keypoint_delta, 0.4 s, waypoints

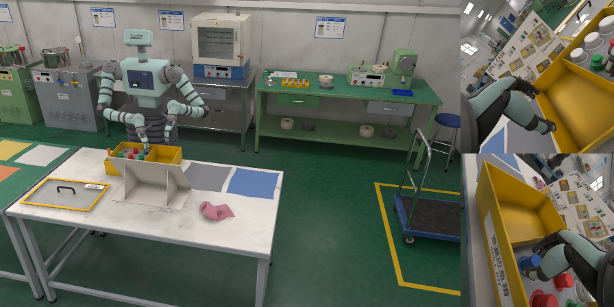R -550 1143 2020, 0 100 0, 38 0 -92, 33, tips 13 16 105, 18 62 105, 3 62 105. L -382 1033 1969, 0 100 -1, 17 1 99, 60, tips 13 -3 105, 17 -76 105, 3 -76 105. Base. Camera 1232, 0 50 87, 100 -1 0

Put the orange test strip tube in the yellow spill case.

R499490501499499503502499495t500499500i500500500m500500500 L500500500499500496501500504t500500500i500501501m500500500 B500500500
